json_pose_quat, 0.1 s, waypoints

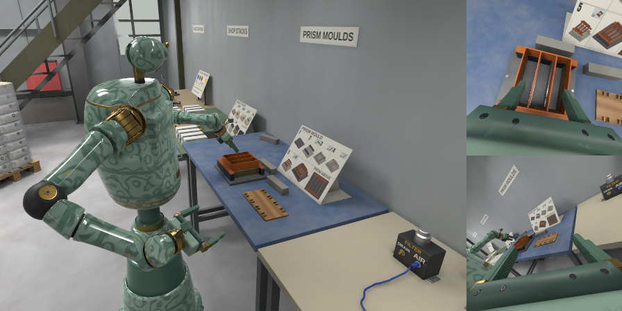R 313 -350 240, 60 80 -6, 72 -57 -39, 110. L 355 475 162, 52 24 -82, 43 -90 0, 72. Base. Camera 432 -1158 807, -4 92 -39, 100 5 0
{"right": {"position": [0.313, -0.350, 0.240], "rotation": [0.421, -0.705, -0.189, -0.539], "gripper": 0.110}, "left": {"position": [0.355, 0.475, 0.162], "rotation": [0.064, -0.931, -0.209, -0.293], "gripper": 0.072}, "base": [0.000, 0.000, 0.000]}

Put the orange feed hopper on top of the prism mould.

{"right": {"position": [0.314, -0.350, 0.239], "rotation": [0.422, -0.706, -0.192, -0.535]}, "left": {"position": [0.337, 0.469, 0.191], "rotation": [0.061, -0.932, -0.205, -0.292]}}
